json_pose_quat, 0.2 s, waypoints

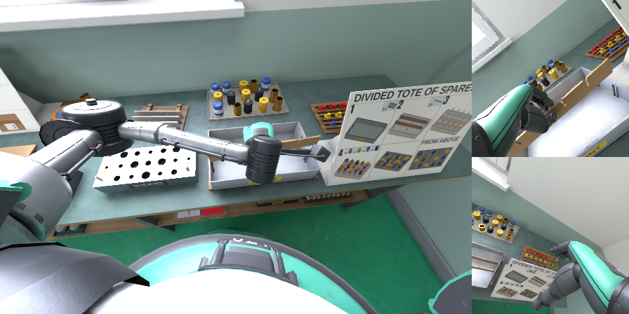R 418 -310 527, 0 0 -100, 100 0 0, 96, tips 15 -12 123, 21 106 124, 4 106 125, -13 107 122, -28 104 102. L 391 -29 131, 21 -7 -97, -97 -11 -20, 0, tips 17 -44 122, 22 -58 124, 4 -56 123, -10 -40 66, -21 -39 60. Base. Head 8 53. Camera 109 10 520, 52 9 -85, 14 -99 -1
{"right": {"position": [0.418, -0.310, 0.527], "rotation": [0.003, 0.706, 0.708, 0.000], "gripper": 0.096, "thumb": [0.015, -0.012, 0.123], "index": [0.021, 0.106, 0.124], "middle": [0.004, 0.106, 0.125], "ring": [-0.013, 0.107, 0.122], "little": [-0.028, 0.104, 0.102]}, "left": {"position": [0.391, -0.029, 0.131], "rotation": [0.044, -0.739, 0.664, -0.103], "gripper": 0.000, "thumb": [0.017, -0.044, 0.122], "index": [0.022, -0.058, 0.124], "middle": [0.004, -0.056, 0.123], "ring": [-0.010, -0.040, 0.066], "little": [-0.021, -0.039, 0.060]}, "base": [0.000, 0.000, 0.000], "head": [0.144, 0.930]}

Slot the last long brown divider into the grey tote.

{"right": {"position": [0.417, -0.311, 0.527], "rotation": [0.001, 0.707, 0.708, -0.001]}, "left": {"position": [0.392, -0.030, 0.125], "rotation": [0.042, -0.739, 0.665, -0.103], "thumb": [0.019, -0.059, 0.115], "index": [0.021, -0.050, 0.122], "middle": [0.005, -0.050, 0.120], "ring": [-0.010, -0.040, 0.067], "little": [-0.021, -0.039, 0.059]}, "base": [0.000, 0.000, -0.001]}
